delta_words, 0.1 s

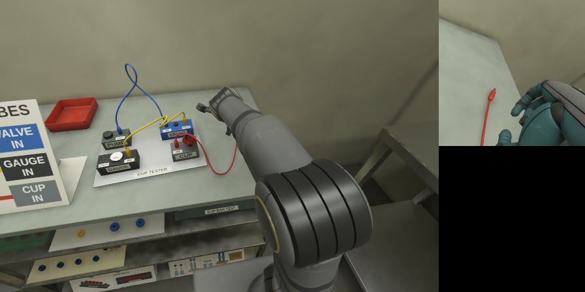R 47 452 512, -10 99 13, 58 -5 81, 13, tips 14 21 90, 14 57 92, 5 37 62. Base. Head -10 46. Camera 559, 0 72 70, 100 0 0

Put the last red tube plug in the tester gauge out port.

R right 13 down 10 away 19 tipaway 4 cw 9 tipleft 4t500500500i500500500m500500500 B500500500 E500500
